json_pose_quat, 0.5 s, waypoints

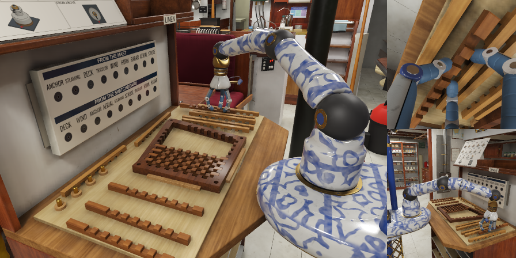R 500 -430 42, -1 7 -100, -3 100 7, 36, tips 0 -7 146, 29 19 146, -30 19 145. Base. Camera 143 676 487, 37 -83 -43, -92 -39 -2
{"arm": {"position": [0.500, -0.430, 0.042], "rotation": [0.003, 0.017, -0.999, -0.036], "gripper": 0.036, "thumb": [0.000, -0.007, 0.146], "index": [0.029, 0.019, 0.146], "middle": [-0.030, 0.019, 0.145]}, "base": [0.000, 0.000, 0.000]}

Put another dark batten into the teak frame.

{"arm": {"position": [0.480, -0.337, 0.073], "gripper": 0.022, "thumb": [0.000, 0.003, 0.140], "index": [0.028, 0.011, 0.144], "middle": [-0.030, 0.012, 0.144]}}
